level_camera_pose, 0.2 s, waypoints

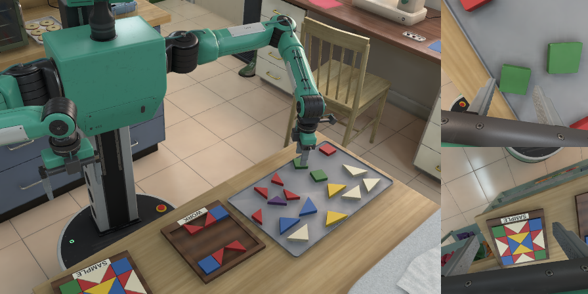R -334 811 856, 0 100 0, 86 0 50, 110. L 320 1028 1266, 0 100 1, 9 1 -100, 56. Base. Camera 1853, 2 62 79, 100 -4 0
R417703464500600500586500550110 L580757567500600501509501400056 B500500500

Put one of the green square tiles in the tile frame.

R416703464500600500586500550110 L580759567
